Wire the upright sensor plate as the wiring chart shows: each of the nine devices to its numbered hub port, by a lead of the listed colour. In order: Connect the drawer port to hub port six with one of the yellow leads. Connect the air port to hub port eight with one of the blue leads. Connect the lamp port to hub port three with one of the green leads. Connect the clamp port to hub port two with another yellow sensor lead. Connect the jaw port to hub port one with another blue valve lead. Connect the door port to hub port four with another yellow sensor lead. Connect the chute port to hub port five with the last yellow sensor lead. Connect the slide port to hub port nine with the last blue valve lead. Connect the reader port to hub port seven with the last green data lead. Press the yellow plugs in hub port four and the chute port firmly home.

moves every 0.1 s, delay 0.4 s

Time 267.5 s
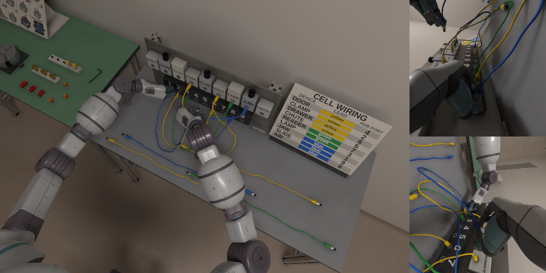C565 R489762399539562568413500549001t524544633i527573635m509556578e534763255 L452799454548562562413521546000t524456633i527427635m509444578e346768341

L496503491i500498500
Li500499499
Lt500501500m500501502
L501500500m500502508
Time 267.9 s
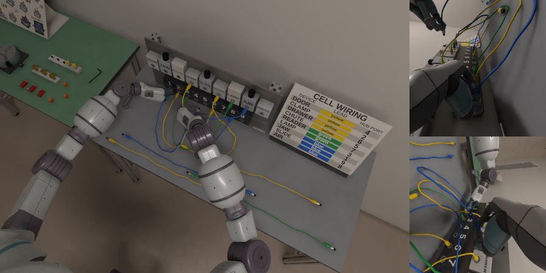C565 R489762400539562568413500549001t524544633i527573635m509556578e534763255 L451800450548561563413521545003t523458633i527426635m509444578e340771339

Lm500502509
Lt500498500i500501501m500501512
Lt500495500i500504501
Rt502506498
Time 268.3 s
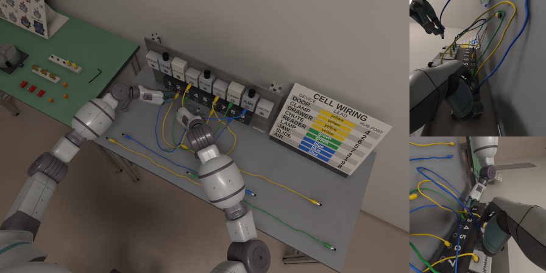C565 R489762400539562568413500549001t524544633i527573635m509556578e534763255 L450801448548561564413521546005t524459633i527424635m509444579e337772338

L500498500t500501500i501505500
L500495500t500498499i500503498
L501495503501501500500t501492496i502508495m500500497
L502498505t501485492i502512492m500501496
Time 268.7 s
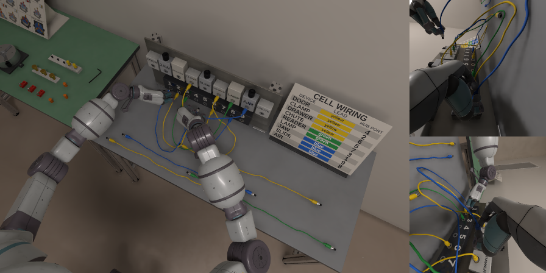C565 R489762400539562568413500549001t524544633i527573635m509556578e534763255 L450801448548561563413521546001t524457633i527426636m509446592e337772337

L503500506500500500500t502483492i503514492
L504500507t501483492m500500496
L505501508m500500496
L505501508t500484493m500500496
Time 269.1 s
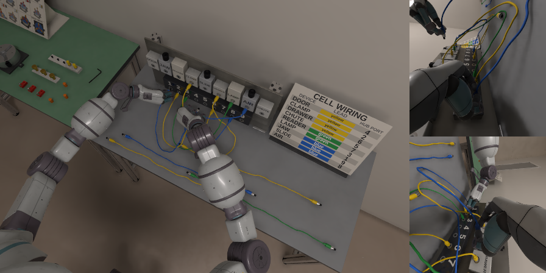C565 R489762399539562568413500549001t525543633i527573635m509556578e534763255 L450799448549560563414520547000t525458633i527428635m509446591e338772338

L504500508m500500496
hold
Lm500500496
hold
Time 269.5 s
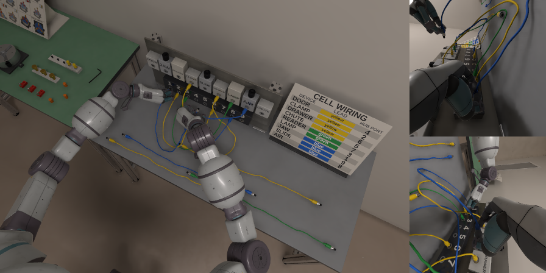C565 R489762399539562568413500549001t525543633i527573635m509556578e534763255 L450799449548560563414521546000t527457632i529428635m509446587e339771338

Lm500499497
hold
hold
L501498501m500498499
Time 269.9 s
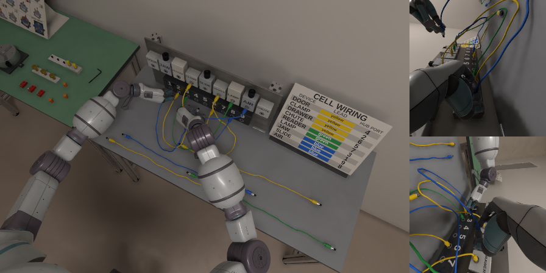C565 R489762399539562568413500549001t525543633i527573635m509556578e534763255 L451800450548560563414521546000t527457633i529428635m509446582e340771339

L498498497
L499498496
hold
L500498498
hold
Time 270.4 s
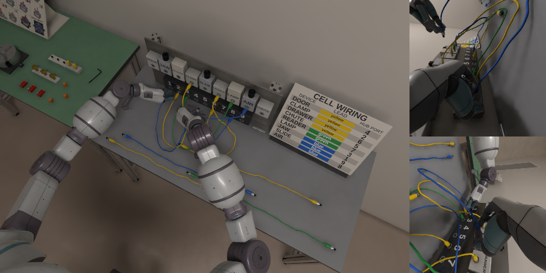C565 R489762399539562568413500549001t525543633i527573635m509556578e534763255 L451799450548560563414520546000t527457633i529428635m509445579e340771339

Lt500488494i501511494
R500500500 L500499499t500496498i500504498
R499501501 Lt500501500i500499500
R494500504 L495494493
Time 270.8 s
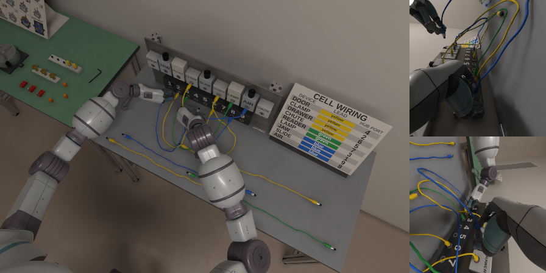C565 R489762400539562568413500549001t525543633i527573635m509556578e534763255 L450799449548560564414521546000t526456633i528428635m509444579e339772338

R487500509 L489488484t500501500i500499500
R479499513 L482483474t500501500i500498500m500500501e460498491
R474500516 L478480467t499504500i499496500m500501506e453496489
R470499518 L477479462500499500500t499503500m500500507e449494486
R468499520 L477481459501499501500i499498500m500500507e449492484
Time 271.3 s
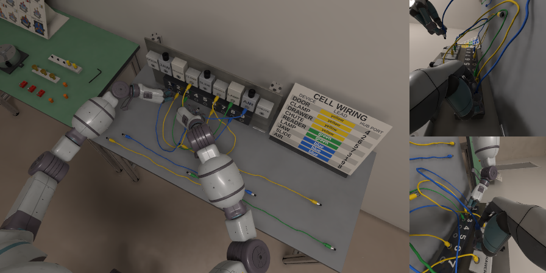C565 R488763400539562568413500549001t525543633i527573635m509556578e533763256 L450798448548560563414521546001t526457633i528427635m509444579e337772338

R467499521t500507497i501493497 L473483460501498501500i499499500m500500507e448487483
R467500521t500506497i501494497 L467484465500497502500m500501506
R466500521t500508496i501493496 L459487477500497502500m500501505
R466499522t501509496i502491496 L452489491501497502500
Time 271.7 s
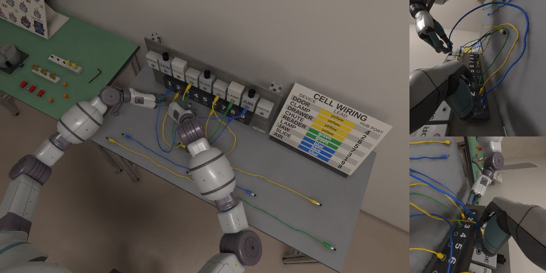C565 R476763408539562568413500549001t525543633i527573635m509556578e524763266 L440789433547560565413520545006t525460633i527423636m509444585e313769332

R466499523t501510495i502490495 L449493505501496502500
R468500524t502512494i502489494 L450495514500496503500
R471502527t502513494i502487494 L451497519500496503500e477482491
R475502530i503487493 L452497521501496503500e479483491
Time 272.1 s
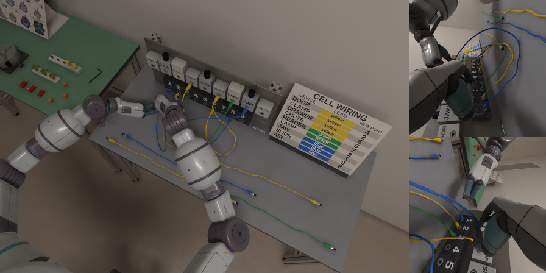C565 R464763416539562568413500549001t524544633i527573635m509556578e516762274 L428783421542561567410517541006t525461633i527423636m509445592e297763326

R482502532t502514493 L452497522501495503500e481485491
R488503533 L452498521501496502500e484487492
R496505531e484479516 L454498520501496502500
R501504528e492473514 L458497518501496502500
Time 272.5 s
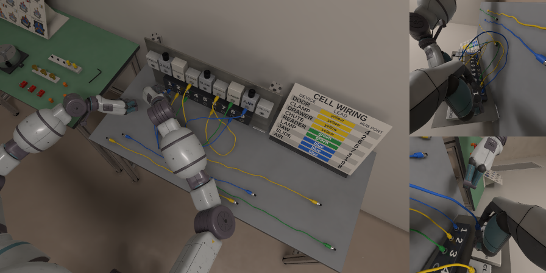C565 R450763428539562568413500549000t525544633i527573636m509556578e500758286 L404781426535561571407512535006t525461633i527423636m509445593e282754320

R507504524e497473511 L464498516500497502500
R508503519501499500500e498476509 L470498513500498502500
R508503515e499481506 L477499510
R507502511e499486505 L483499508
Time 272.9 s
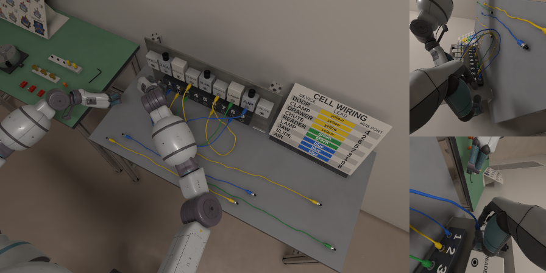C565 R445764440539562568413500549000t525544633i529573636m509556578e493752292 L387780434530561573405509531006t525461633i527423636m509445593e277750317

R504501506t502512494i501488493e499493503 L492500503
Rt501508497i499492496e500498501 L497499502
Rt501506497i499494497
hold
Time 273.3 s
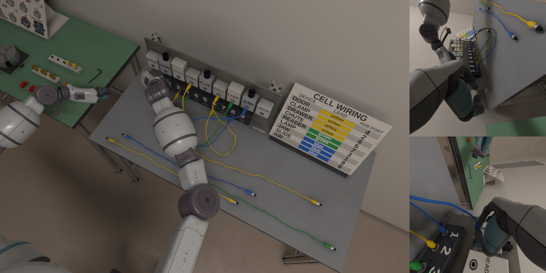C565 R448766449539562569413500549000t525544633i529573636m509556578e491740297 L372779440526562574404507528006t525461633i527423636m509445593e274747315

Ri501494497
hold
R500500502
R501500504e498492503
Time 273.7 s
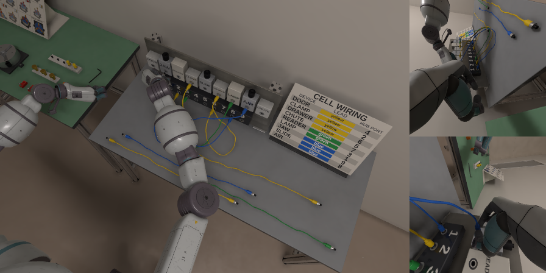C565 R449766450539562569413500549000t525544633i527573636m509556578e491740297 L371779441526562574404507528006t525461633i527423636m509445593e274747315

R501499505e499488503
R502499504e500489503
R501501503e501492502 L500501499
R502500503e501492502
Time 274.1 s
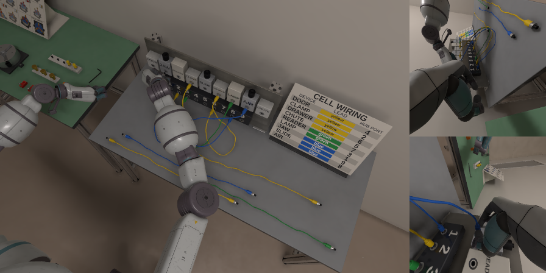C565 R449766451538562569413500549001t525543633i527573636m509556578e491740297 L371779441526562574404507528006t525461633i527423636m509445593e274747315

R502500502e501492502 L500500500
R501500502e501492501
Re500494501
hold
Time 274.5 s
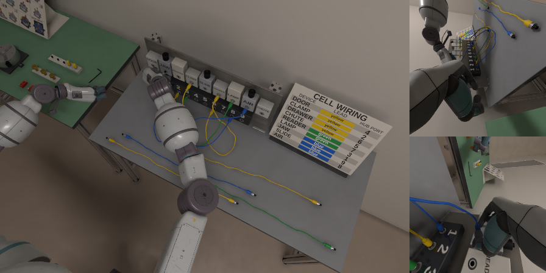C565 R449766452539562569413500549001t525543633i527573636m509556578e491736298 L371779440526562574404507528006t525461633i527423636m509445593e274747315

Rt501507497i501493497
hold
Rt501506497i501494497
hold
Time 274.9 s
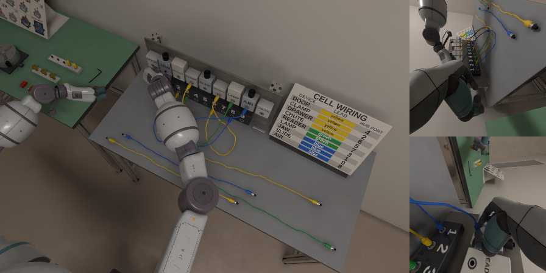C565 R450766453539561569413500549001t525543633i527573635m509556578e491732299 L371779440526561574404507528006t525461633i527423636m509445593e274747315

hold
Rt501507497
R501500501i501493497e502494501
Re502491501
R502501502t501509496
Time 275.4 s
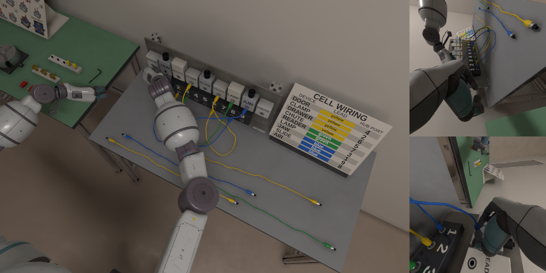C565 R450766453539562569413500549001t525543633i527573635m509556578e491732299 L371779440526562574404507528006t525461633i527423636m509445593e274747315

Rt501510495i502491495e501492501
R502502502t501512495i502489495
Rt501513494i502488494e501491502
R502502502t501515493i502486493
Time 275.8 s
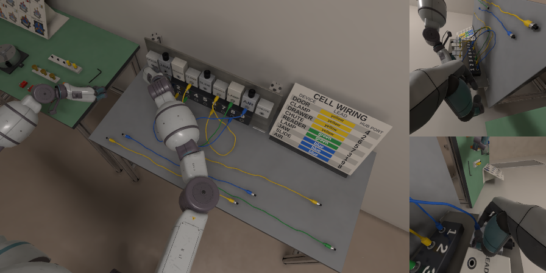C565 R450766453539561569413500549001t525543633i527573635m509556578e491730299 L371779440526561575404507528006t525461633i527423636m509445593e274747315

R502501503t501517492i503485492
hold
R503501503
R502502503
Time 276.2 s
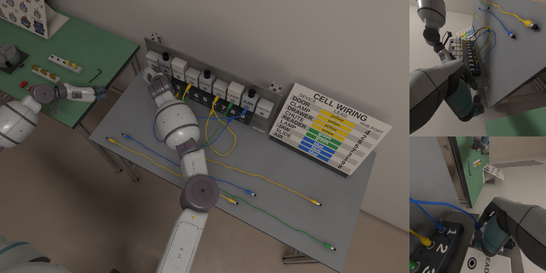C565 R450766453539561569413500549001t525543633i527573635m509556578e492727300 L371779440526561574404507528006t525461633i527423636m509445593e274747315

R503502505
R504502506
R505502507
R505503509
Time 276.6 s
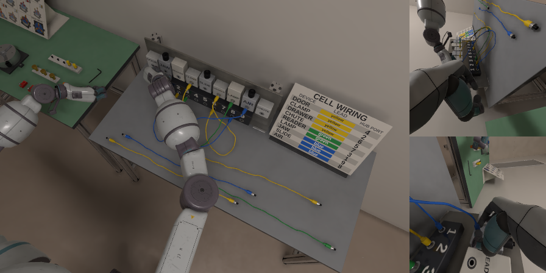C565 R450766454539562569413500549000t525544633i527573635m509556578e492727300 L371779440526561574404507528006t525461633i527423636m509445593e274747315

R506503509
R506503509
hold
R505504507
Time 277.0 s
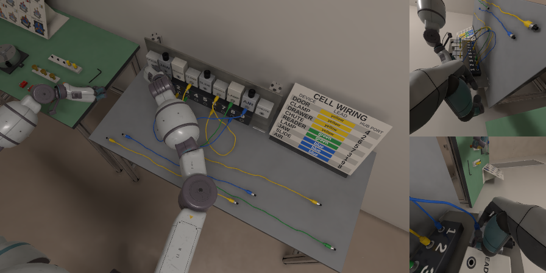C565 R450766454538562569413500549000t526544633i527573635m509556578e491727300 L371779440526561575404507528006t525461633i527423636m509445593e274747315

hold
R504505506
hold
hold
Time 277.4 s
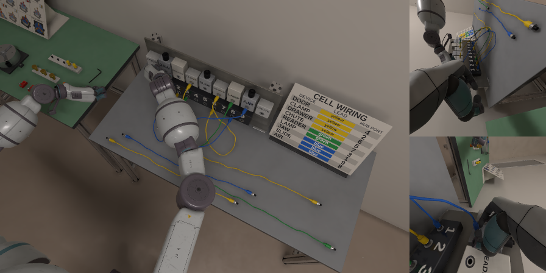C565 R451765455538562569413500549000t526544633i527572635m509556578e489727301 L371779440526561575404507528006t525461633i527423636m509445593e274747315

R502503503t501512494i502489494e501496499
R500501500t500504498i501496498
R497503494t500499500i500501500
R493504487500499500500
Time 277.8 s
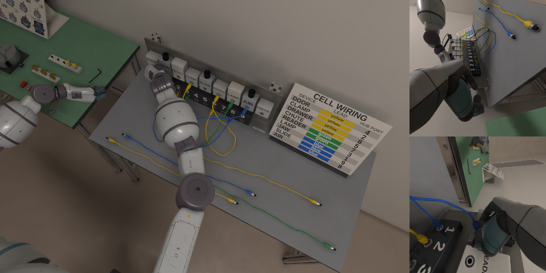C565 R451765456538562569413500549000t525544633i527572635m509556578e488726301 L371779440526561575404507528006t525461633i527423636m509445593e274747315

R491506482500498500500t501498500i500501500
R491505483i500501500
R495503490t501499500
R498501497t500499500
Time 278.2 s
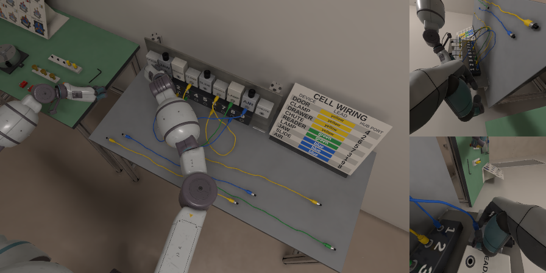C565 R450766454538562569413500549002t525542633i527574635m509556578e492726300 L371779441526562574404507528006t525461633i527423636m509445593e274747315

Rt499499500i500501500m500499506
Rm500498509
Rt499502500i500499500m500499513
Rt499505500i500496500
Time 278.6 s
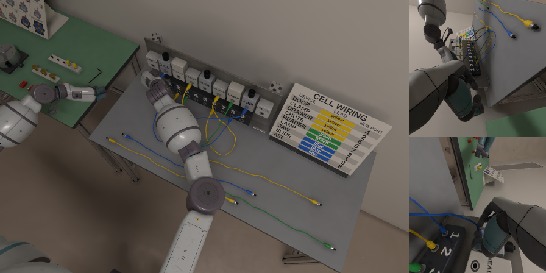C565 R448767449537561570412500548004t526541633i527574635m509556578e497728298 L371779440526561574404507528006t525461633i527423636m509445593e274747315

hold
R500498500t499500500i501496500
R500497501t500502498i500497498
R501498503t501509495i501492495m500500497
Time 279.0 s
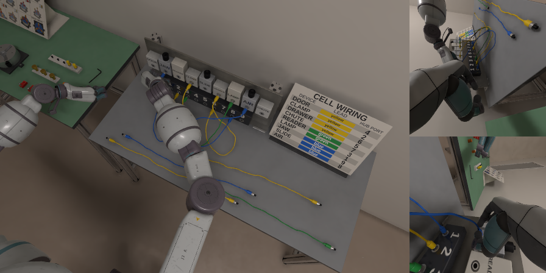C565 R448767449537561569412500547002t525542633i527575635m509554590e497728298 L371779440526562574404507528006t525461633i527423636m509445593e274747315

R502499505t502516492i502488492m500499496
R504500507t502517492i503486492
R505500508i503485492m500500496
R505501508m500500496
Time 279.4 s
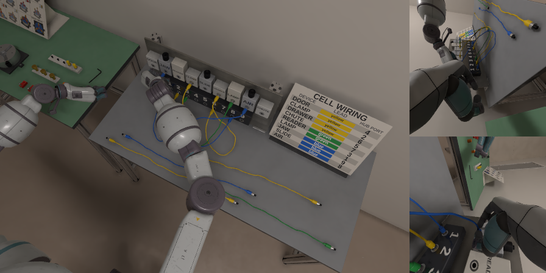C565 R447766449537561569412500547000t524542633i527572635m509554592e497727298 L371779440526562574404507528006t525461633i527423636m509445593e274747315

R506502508m500500496
R506502508m500500496
hold
Rm500500496
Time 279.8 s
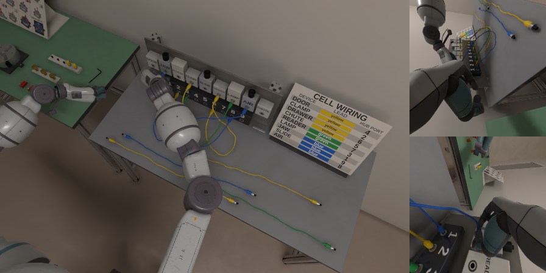C565 R448766451537561569412500547000t525543633i527572635m509554586e494727299 L371779440526561575404507528006t525461633i527423636m509445593e274747315

hold
hold
Rm500502498
hold
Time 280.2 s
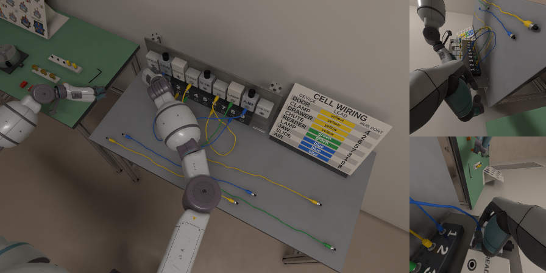C565 R449766452538561570412500547000t525543633i527572635m509554582e494727299 L371779440526561575404507528006t525461633i527423636m509445593e274747315

hold
R502501503
R502501505
hold
R502501504
hold
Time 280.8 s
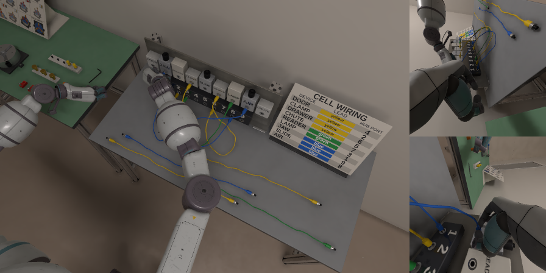C565 R449766452537561569412500547001t525543633i527572635m509556579e493727299 L371779440526561574404507528006t525461633i527423636m509445593e274747315

hold
R500500500
R499499497
hold
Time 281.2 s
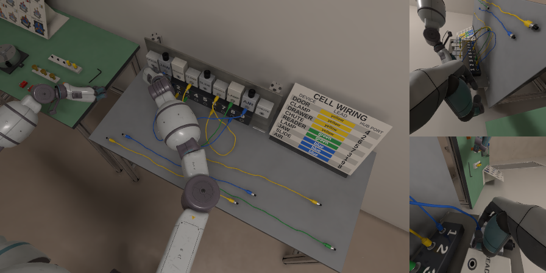C565 R449766453537561569412500548001t525543633i527572635m509556579e493727299 L371779440526561574404507528006t525461633i527423636m509445593e274747315

R498499498
hold
hold
R499500499t501508496i501492496 L500500500
R499499498t501500500i500499500 L501501499
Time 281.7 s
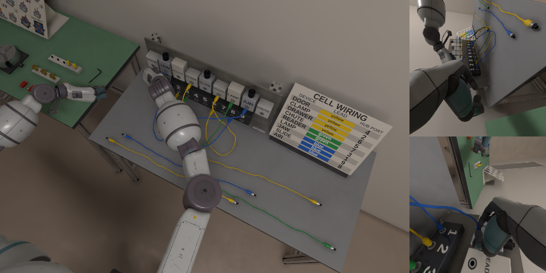C565 R449766452538561569412500548001t524543633i527573635m509556579e494727299 L371779441526562574404507528006t525461633i527423636m509445593e274747315

R496494491t500499500i500501500 L502503495500496500500
R490488482t500499500e518494493 L502504489500493500500
R484484470t500499499i500501499e525494490 L503504483500490500500
R481486462500501500500t500497500i500504500m500499505e527498488 L503504482501489500500
R481495457500503500500m500498509 L504506482501488500500
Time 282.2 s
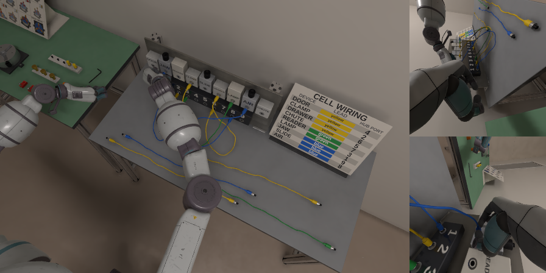C565 R449766452537562569412500548002t524542634i527573636m509556579e494727299 L371780440526562574404507527006t525461633i527423636m509445593e274747315

R483502458500505500500m500498509 L504506484500489500500
R489504473500504500500m500500507 L503503491
R496502490m500501505 L501501497500498499500
R500501499499501500500m500501504 L500501500
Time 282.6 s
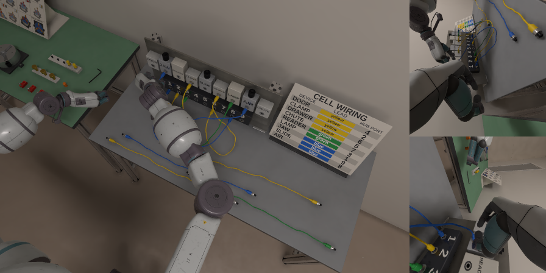C565 R442760439538561570412500548005t524541633i527576636m509555581e503725295 L372782434514561578401507512006t525461633i527423636m509445593e268741312

hold
hold
R500500500
Re495515499
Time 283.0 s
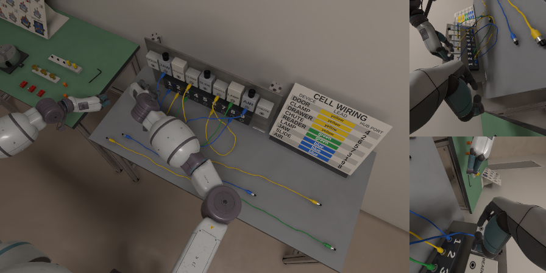C565 R439761429541561568415499552006t524539633i527577636m509554591e509729291 L373783431508561579400507504006t525461633i527423636m509445593e266736310

Re491531498
Re487539497
Re484539497
Re481538496
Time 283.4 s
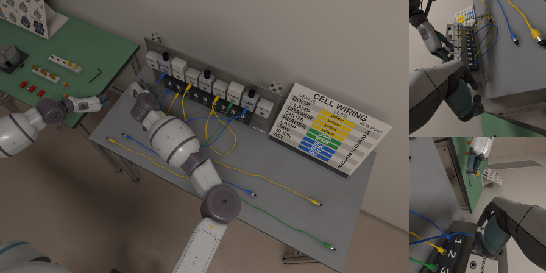C565 R439761429541561568415500552007t524539633i527577636m509555592e509729291 L373783431508561579400507504006t525461633i527423636m509445593e265736310

R500500500e478538496
Re475536497
Re473534497
Re471533497
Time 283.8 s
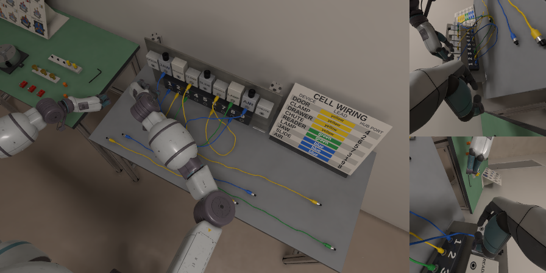C565 R439761429541562567415500552007t524539633i527577636m509555592e504743290 L373783431508561579400507504006t525461633i527423636m509445593e265736310

R500499500e468531496
R500499500e466528496
Re464525497
Re462524497
